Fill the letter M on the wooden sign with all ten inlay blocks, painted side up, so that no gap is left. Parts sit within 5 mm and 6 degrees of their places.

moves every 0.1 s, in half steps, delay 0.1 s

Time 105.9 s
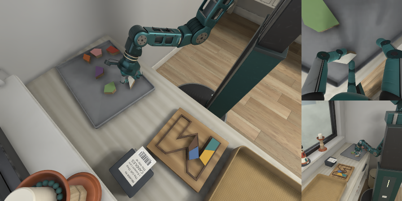C562 R473661370489597520552489585068t500477653i567539653m477513654e550615397

Rt500501500i501501500m504498499
Rm505497499
Rt500502500i501501500
Rt500503500i501501500m505497499
Rt500504499m506497498
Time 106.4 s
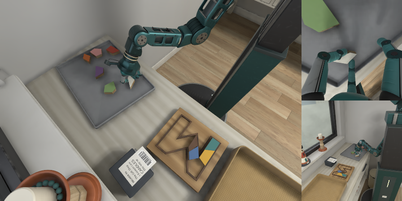C562 R473661370489597520552489585066t500477653i569540653m481511653e550615397

R500492500t500505498i502501500
R500482500
R500470500t500504497
R500460496502498501500
R501454476505484503500
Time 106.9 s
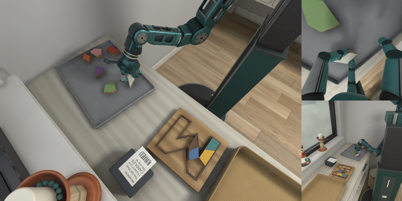C562 R473658370489597520552489585067t500478652i571541653m481511654e549615396

R503452450509466509500
R508458423511448517500
R514464406513436522500
R521470398511430526500
R525472398503430529500
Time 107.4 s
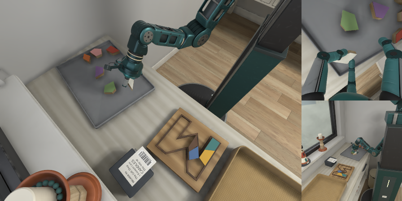C562 R474646356471593521522485597067t500478652i571541653m481511653e549613391

R531478401497430528500
R532480402493430528500
R538482405489430526500
R541480407484430523500
R545482408478430520500
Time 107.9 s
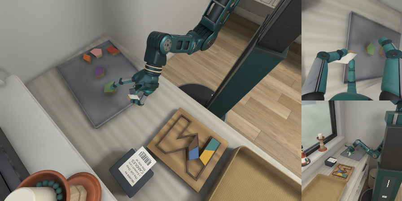C562 R482640328443582490463485592067t500478652i571541653m481511653e556615388

R546484411476432517500
R539488428478444511500
R530490450483458507500
R515494474490476502500
hold
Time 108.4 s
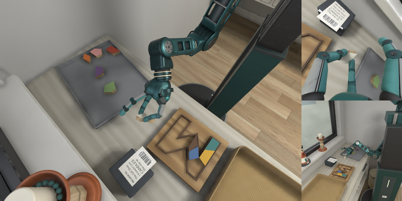C562 R493636307450568447422491562067t500478652i571541653m481511653e557616388

R500500500
hold
hold
hold
B496500498
B485500491
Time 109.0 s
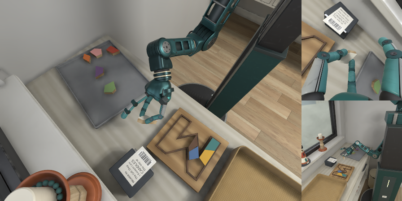C562 R493636305452567444420492559067t500478652i571541653m481511653e556615388

B473500484
B471501480
B482501484
hold
hold
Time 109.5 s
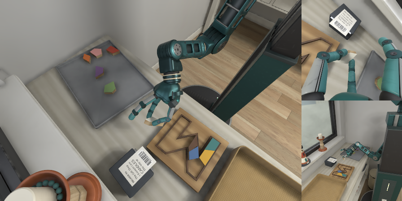C562 R500635304449567446423491563067t500478652i571541653m481511653e564615384

hold
hold
hold
hold
hold
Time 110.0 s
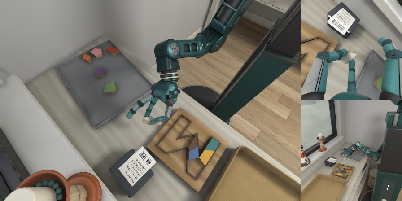C562 R498635305450567446422492563067t500478652i571541653m481511653e564615385

hold
hold
hold
R508492482507492499500 B500500500
R517490464515484496500
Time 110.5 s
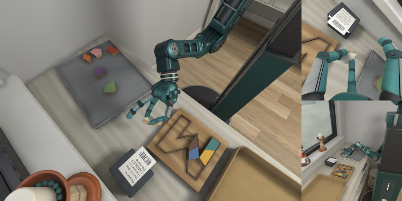C562 R498636304450568446422492562067t500478652i571541653m481511653e564615384

R529508443528472491500
R542530429539462487500
R557536425543454487500
R571536433545452488500
R582534447545450488500
